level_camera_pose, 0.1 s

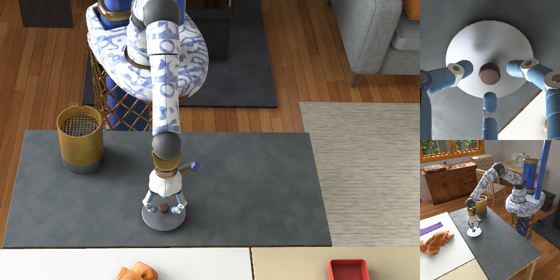R -27 1392 969, 0 100 -1, 1 -1 -100, 44, tips 0 -30 146, 26 15 146, -25 15 146. Base. Camera 1441, 5 75 66, 100 -7 0
R493848492500600499501499400044t500500500i500500500m500500500 B500500500

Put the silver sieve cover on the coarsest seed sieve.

R493852492499600499501499400036t500504500i496497500m504498500
